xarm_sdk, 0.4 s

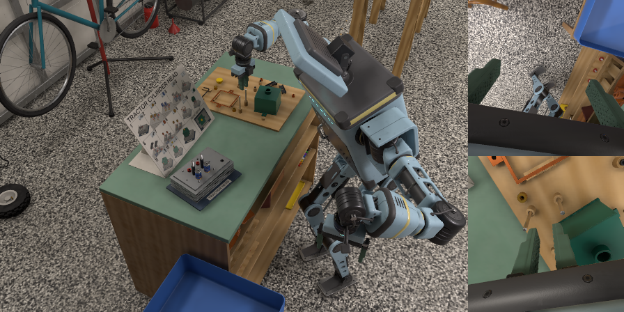R 269 -483 145, 0 0 -100, -88 -47 -1, 18. L 374 511 257, 0 0 -100, 70 -72 0, 110. Base. Camera 897 1117 1399, -24 -67 -70, -93 37 -4
right.set_servo_cartesian([268.6, -482.9, 145.4, -179.7, 0.1, -61.9])
right.set_gripper_position(142)
left.set_servo_cartesian([373.8, 511.5, 257.5, -180.0, 0.1, 44.3])
left.set_gripper_position(850)
base.move(0.0, 0.0, 0.0)

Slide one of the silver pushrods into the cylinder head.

right.set_servo_cartesian([251.4, -505.6, 130.5, -179.9, 0.1, -61.9])
left.set_servo_cartesian([374.1, 511.5, 257.4, -179.9, 0.1, 44.3])
base.move(-0.1, 0.0, 0.0)
